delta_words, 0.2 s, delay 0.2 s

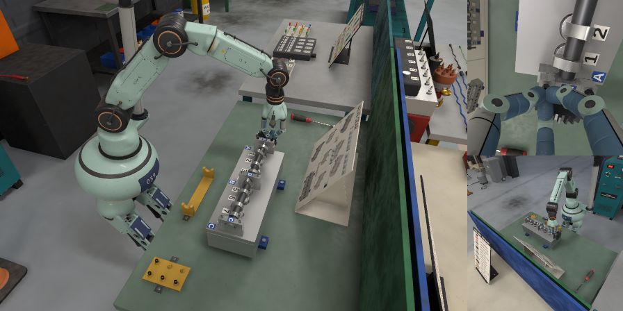R 131 741 954, 0 100 0, -77 0 63, 0, tips 0 -7 146, 6 4 147, -7 4 147. Base. Camera 945, -1 66 75, 100 2 0

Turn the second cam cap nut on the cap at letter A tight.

R down 8 ccw 16t500503498i495498498m504498498
